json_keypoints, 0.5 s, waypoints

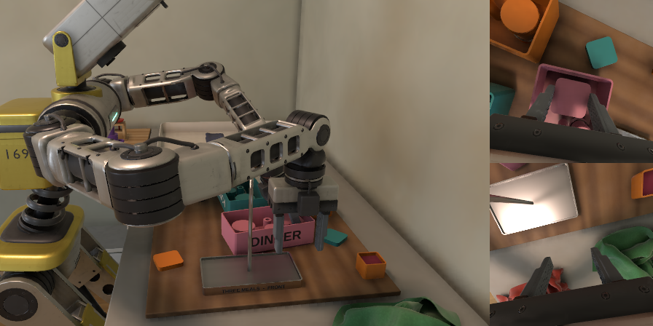R 460 -315 923, 0 0 -100, 100 0 0, 63. L 513 -59 847, 36 7 -93, 19 -98 0, 54. Base. Camera 260 -951 1310, 15 93 -34, 99 -15 2
{"right": {"points": [460.0, -315.1, 1043.5, 418.1, -314.9, 923.5, 501.5, -315.0, 923.4]}, "left": {"points": [470.0, -67.5, 958.4, 520.4, -95.8, 846.9, 506.4, -22.6, 846.8]}, "base": [0.0, 0.0, 0.000]}

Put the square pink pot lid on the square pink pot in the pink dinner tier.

{"right": {"points": [459.6, -315.3, 1044.0, 417.8, -315.1, 924.0, 501.2, -315.2, 923.9]}, "left": {"points": [469.4, -67.3, 957.2, 520.7, -103.1, 845.5, 504.1, -15.2, 845.5]}, "base": [-0.3, 0.5, -0.001]}
